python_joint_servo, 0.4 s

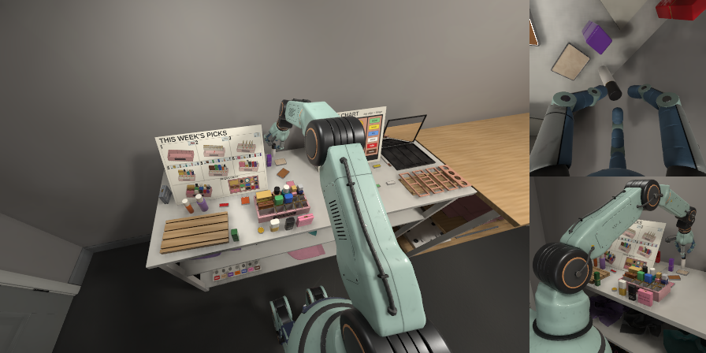R joints 5 52 54 13 43 -28, 738 -35 100, 39 11 -91, 88 23 41, 35, tips 0 -26 146, 22 13 147, -22 13 146. Torso joints 249. Base. Camera 48 191 693, 62 -16 -77, -25 -97 0
arm.servo_j([0.094, 0.904, 0.945, 0.230, 0.752, -0.488])
arm.gripper.move(0.035)
arm.move_thumb(0.000, -0.026, 0.146)
arm.move_index(0.022, 0.013, 0.147)
arm.move_middle(-0.022, 0.013, 0.146)
torso.move(0.249)
base.move(0.000, 0.000, 0.000)

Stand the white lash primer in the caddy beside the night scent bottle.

arm.servo_j([0.093, 0.925, 0.955, 0.237, 0.721, -0.497])
arm.move_thumb(0.000, -0.026, 0.147)
arm.move_middle(-0.022, 0.013, 0.147)
